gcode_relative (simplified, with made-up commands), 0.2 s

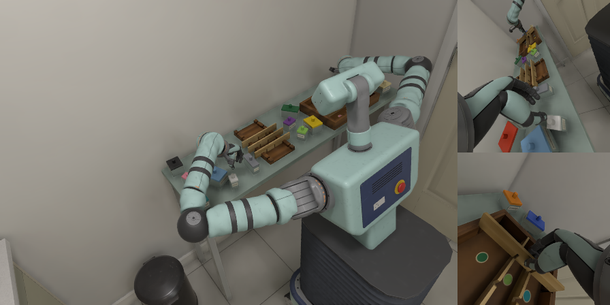R 518 -549 73, 4 -3 -100, 3 -100 4, 0, tips 12 32 104, 20 45 106, 6 45 105. L 426 235 142, 0 0 -100, -36 93 0, 26, tips 12 -20 105, 20 -59 105, 5 -58 106. Base. Camera -304 648 978, 65 -35 -68, -57 -81 -13

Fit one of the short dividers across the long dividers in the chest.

T1 G91 G1 X-1.7 Y0.8 Z-1.7 A0.3 B-1.3 C0.0 S0.0
T2 G91 G1 X0.0 Y0.0 Z0.0 A0.0 B0.0 C0.0 S25.5
